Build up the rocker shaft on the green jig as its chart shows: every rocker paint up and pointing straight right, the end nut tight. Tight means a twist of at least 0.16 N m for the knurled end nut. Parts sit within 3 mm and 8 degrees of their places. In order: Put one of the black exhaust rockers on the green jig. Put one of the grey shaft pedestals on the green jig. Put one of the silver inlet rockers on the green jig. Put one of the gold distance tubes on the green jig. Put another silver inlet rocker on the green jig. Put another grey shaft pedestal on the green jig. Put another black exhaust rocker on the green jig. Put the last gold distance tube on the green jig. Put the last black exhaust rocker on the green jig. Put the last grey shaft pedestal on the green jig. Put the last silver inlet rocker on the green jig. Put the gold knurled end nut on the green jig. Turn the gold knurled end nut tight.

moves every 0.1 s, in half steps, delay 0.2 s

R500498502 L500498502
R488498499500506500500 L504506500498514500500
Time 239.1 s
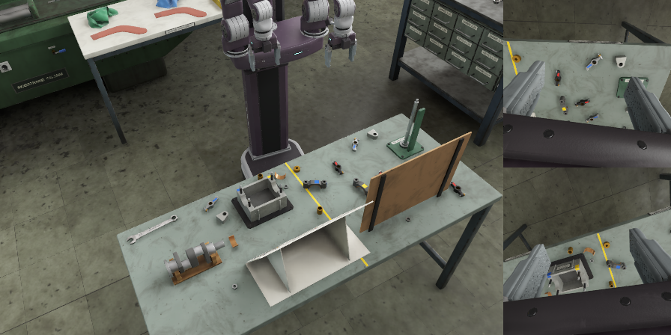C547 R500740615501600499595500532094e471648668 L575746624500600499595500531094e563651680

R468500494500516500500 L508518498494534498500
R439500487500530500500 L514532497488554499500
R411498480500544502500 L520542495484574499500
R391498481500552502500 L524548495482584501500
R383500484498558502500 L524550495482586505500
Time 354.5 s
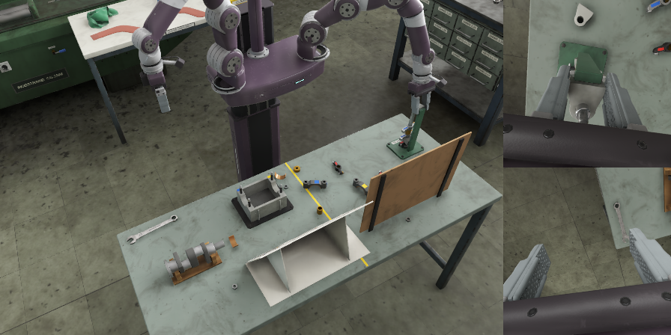C547 R411718538499600500533500406094e458628576 L655783585512596476411500455040e614668607

L496496502484500493500
L496496502484500493500
L496498500486500493500
L494498500484500493500
L494498500478500491500
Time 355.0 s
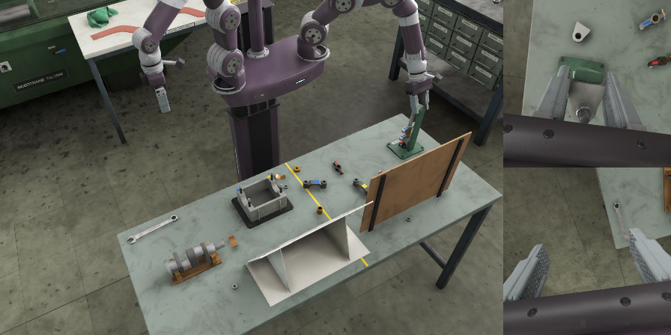C547 R411718538499600500533500406094e458628576 L655783585519591463411500455040e612670613

L496498498471500487500
L496496498469500486500
L496494498467500486500
L496494498467500486500
L496496498469500486500
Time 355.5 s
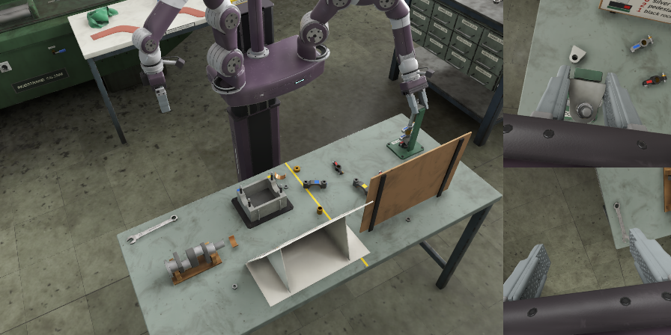C547 R411718538499600500533500406094e458628576 L656782584530576442411500455040e609676620

L496496498475500489500
L496496498480500491500
L496498498482500493500
L496500498486500495504
L494518496492500496500
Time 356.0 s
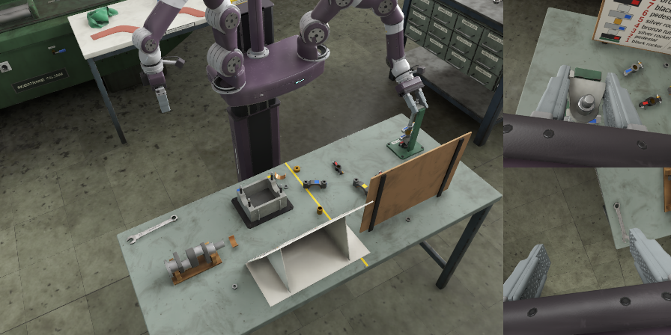C547 R411718538499600500533500406094e458628576 L656782584538556426411500455040e609685626

Re498500500 L494542496496500498500e498550502
Re500498500 L494566496e496572500
Re500498500 L496580496e498582500
Re500498500 L496572496e498574498
Re498500500 L494556498e498556498
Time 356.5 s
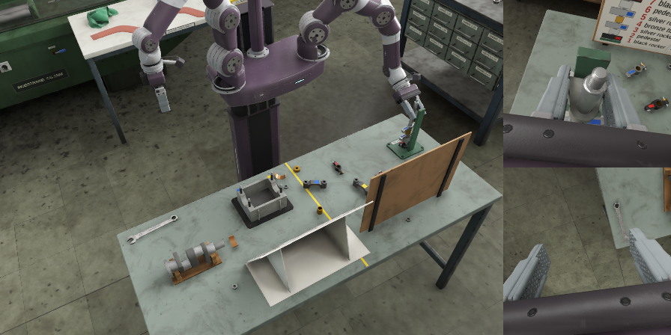C547 R411718538499600500533500406094e458627576 L656792584539551423411500455039e610696628

L494536496e500536498
Re500498500 L494522496e500524498
L494516496
L494514496
L494510496
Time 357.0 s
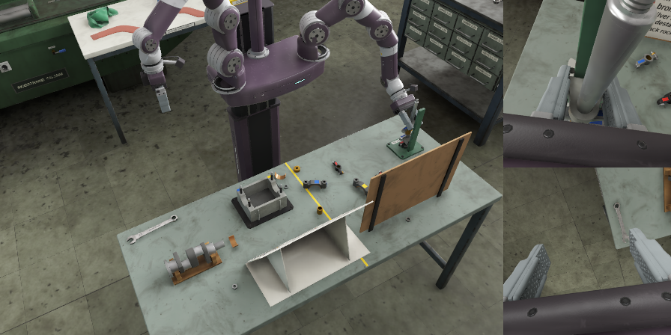C547 R411718538499600500533500406094e458627576 L656804584539551423411501455039e610710628

hold
hold
hold
L496506498
L496504498502500504510
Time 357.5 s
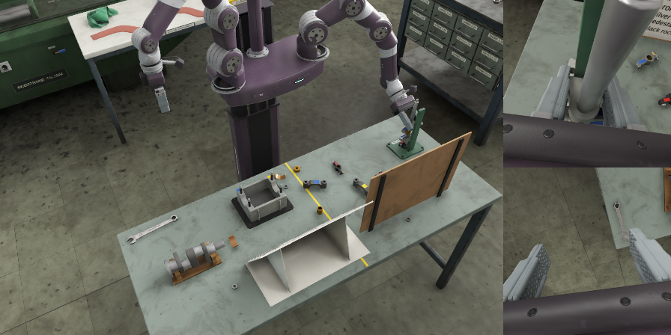C547 R410718538500600500533500406094e457627576 L656805584540550423411501455039e610711628

L496504498502500502509
hold
hold
L498494500
L498476500
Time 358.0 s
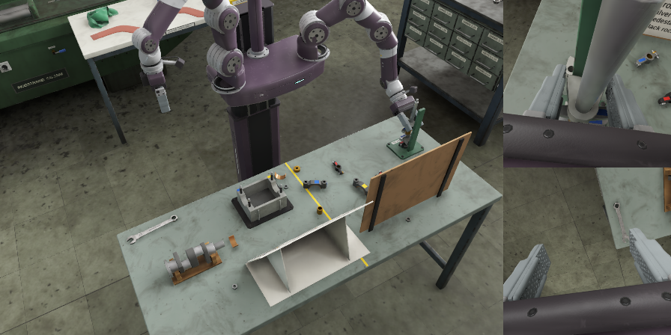C547 R411718538499600500533500406094e458627576 L656805584539551424411501455048e610711628

L500456500
L500444500
L500438498
L500424498
L500412498
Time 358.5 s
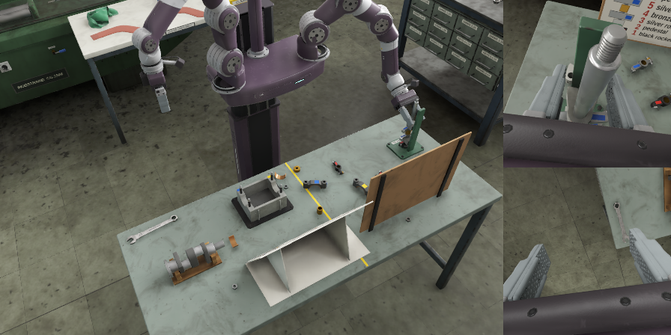C547 R411718538499600500533500406094e458627576 L656796584539552424411501454048e609704628

L500406498
L500408494502504502500
L497428476514514507500
L494458456529526515500
L489506432547538518500
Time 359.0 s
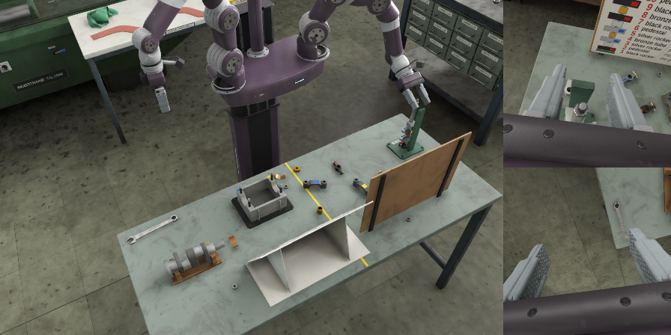C547 R410718538499600500533500406094e458627576 L655773583538554425410501456048e604683627

L486546417561548517500
L487566409569552511500
L483572409570554504497
L468578414566556497500
L452586422560560489500
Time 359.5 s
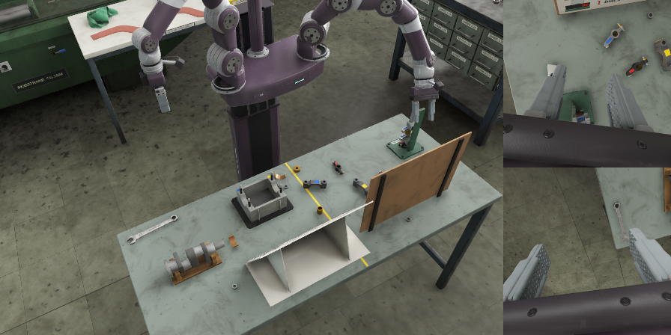C547 R411718538500600500533500406094e458627576 L652781563502589454400500495048e609675607

L433590439545562486500
L420592456531562486500
L409592475517560489500
L401588489508558494500
L400586499502556498500
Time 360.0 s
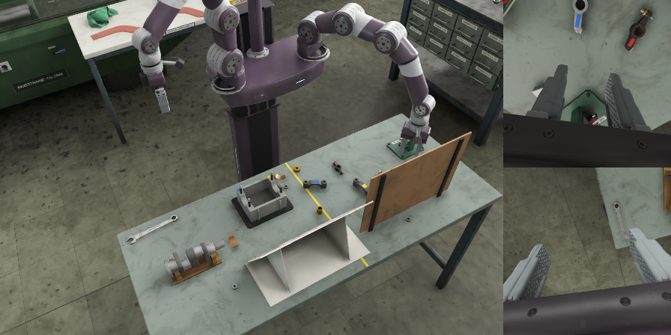C547 R411718538499600500533500406094e458627576 L636806545499600498413500550045e606692576

L404582501500552500500
L422566502498540502500
L446544503498528502500
L472522503498514500500
L488506505
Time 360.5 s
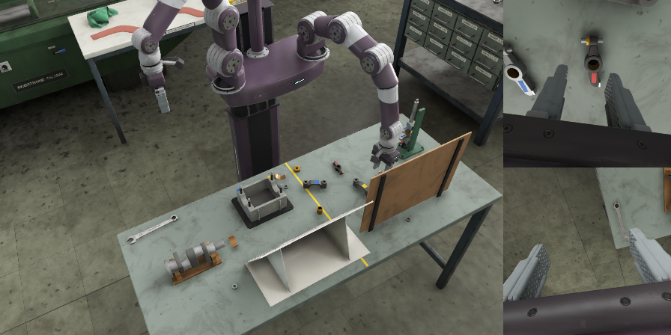C547 R410718538499600500533500406094e458627576 L614826543500600500442500581045e595706566

L498498504500500500500
hold
hold
hold
hold
L500498504
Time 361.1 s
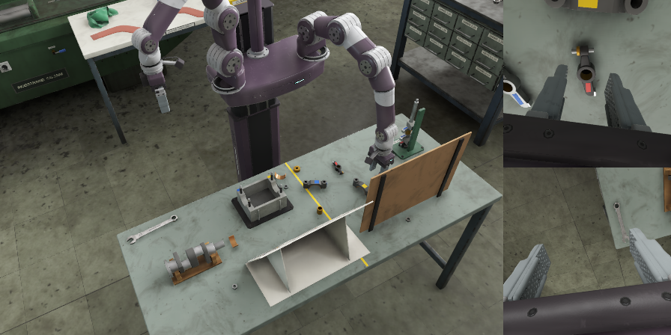C547 R410718538499600500533500406094e458627576 L610829543501600500447500585045e594708565

hold
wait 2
L502516504500502500500
L502532504500504502500
L502536504500504500500
L500530502
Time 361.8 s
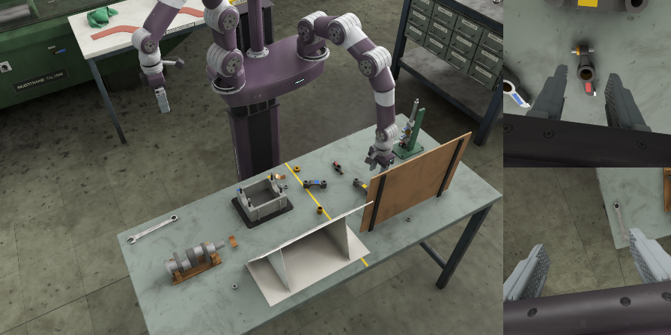C547 R410718538500600500533500406094e458627576 L611830543501600500447500585045e594709565

L498524502
L498518502
hold
L500502502
hold
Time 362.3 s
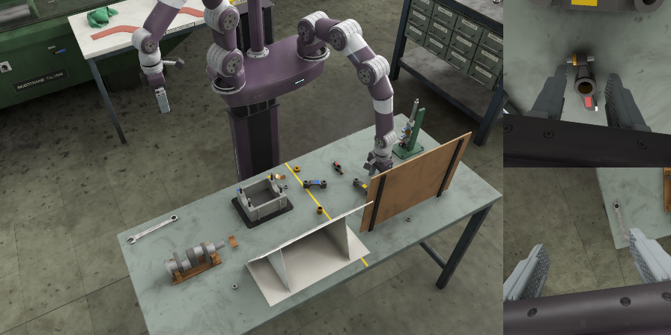C547 R411718538499600500533500406094e458627576 L611838543500600500449500586045e594717565

hold
L500498502500500500460
L498498502500500500460
L498498502498500500460
L500498502498500500490
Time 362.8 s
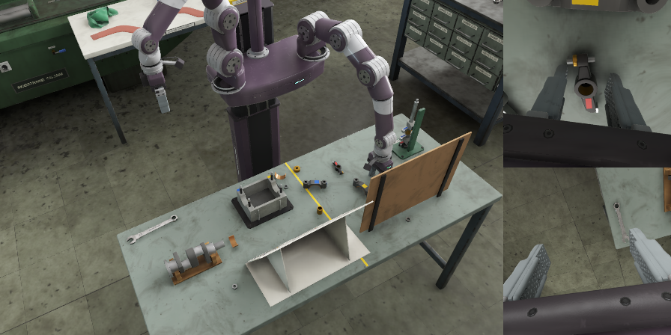C547 R410718538499600500533500406094e458627576 L611839543500600500449500586044e594718565

L500494502500500500490
L500474502500500500490
L500446504500506500500
L499416520500524500500
L496400540502546502500
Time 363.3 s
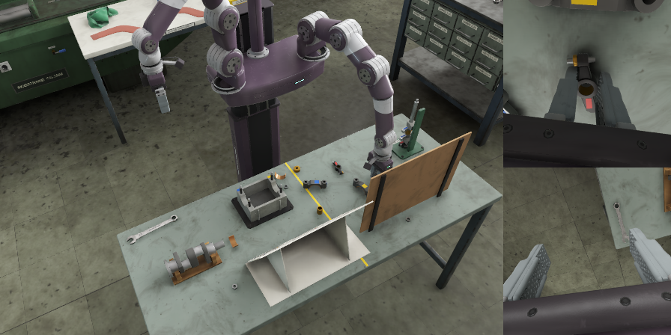C547 R411718538499600500533500406094e458627576 L611837544500600500449500586024e594716565

L495410560502568502500
L494430574502584502500
L494442580502590502500
L496444580502592502500
L496444578500592500500e507440554
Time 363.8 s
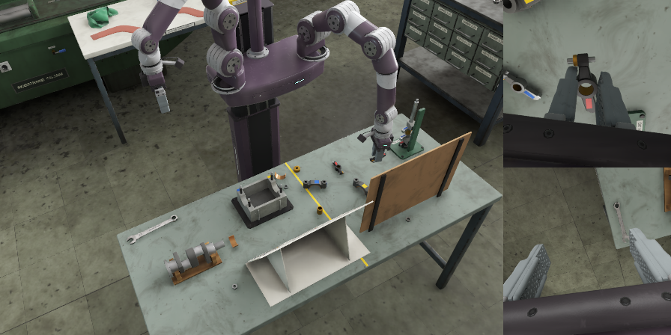C547 R410719538500600500533500406094e458627576 L610815555501600499495501600024e596692571

L498444576500592500500e501444558
L506444574502592502500
L513444569502592502500
L525446563502594500500
L533446556500594500500
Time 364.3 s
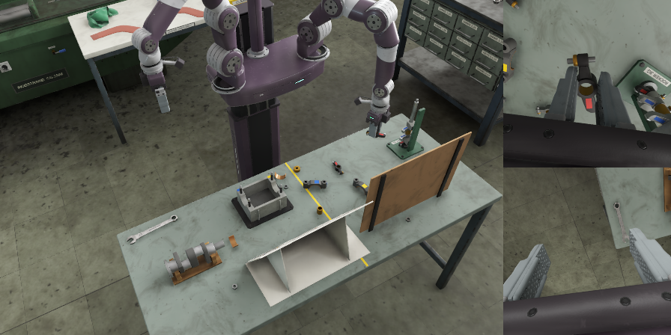C547 R410718538499600500533500406094e457627576 L610800576500600499572501569024e598675586

L543446550500592500500
L552444543502592500500
L560444539502592500500
L568446537500592500500
L574446534500592498500
